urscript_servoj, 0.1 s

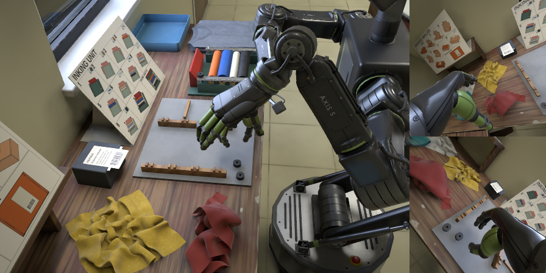R joints 103 -15 -92 84 66 -80 82, 408 224 102, 0 -1 -100, 94 34 0, 41, tips 15 19 124, 24 75 125, 7 75 125, -10 40 66, -21 39 60. L joints 126 76 -75 98 83 -107 32, 400 448 329, 1 0 -100, -97 -25 -1, 96, tips 15 12 123, 21 -106 124, 4 -106 125, -13 -107 122, -28 -104 102. Torso joints 289. Base. Camera 347 999 829, 14 -72 -67, -99 -15 -5
servoj([1.7911, -0.2540, -1.6014, 1.4625, 1.1529, -1.3986, 1.4365]) # right
rq_move(146) # right
set_thumb([0.015, 0.019, 0.124]) # right
set_index([0.024, 0.075, 0.125]) # right
set_middle([0.007, 0.075, 0.125]) # right
set_ring([-0.010, 0.040, 0.066]) # right
set_little([-0.021, 0.039, 0.060]) # right
servoj([2.1913, 1.3182, -1.3150, 1.7067, 1.4474, -1.8647, 0.5522]) # left
rq_move(0) # left
set_thumb([0.015, 0.012, 0.123]) # left
set_index([0.021, -0.106, 0.124]) # left
set_middle([0.004, -0.106, 0.125]) # left
set_ring([-0.013, -0.107, 0.122]) # left
set_little([-0.028, -0.104, 0.102]) # left
set_torso([0.289])
set_base([0.000, 0.000, 0.0000])

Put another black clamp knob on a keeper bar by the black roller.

servoj([1.6844, -0.2484, -1.6170, 1.4747, 1.0628, -1.2970, 1.3160]) # right
rq_move(147) # right
set_ring([-0.010, 0.041, 0.066]) # right
servoj([2.1901, 1.3183, -1.3154, 1.7091, 1.4477, -1.8638, 0.5544]) # left
